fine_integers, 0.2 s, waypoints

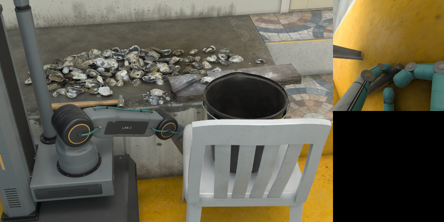R 700 128 13, 67 -47 -58, -47 34 -82, 10, tips 0 -2 148, 17 8 106, -16 10 108. Camera 295 -1275 1526, 6 81 -58, 100 -9 -2
70020,12813,1316,-11304,21906,-11266,1047,0,-201,14757,1684,847,10619,-1623,957,10818

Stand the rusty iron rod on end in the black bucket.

70132,12793,1088,-11300,21873,-11249,984,0,112,14593,1659,990,10862,-1632,905,10818
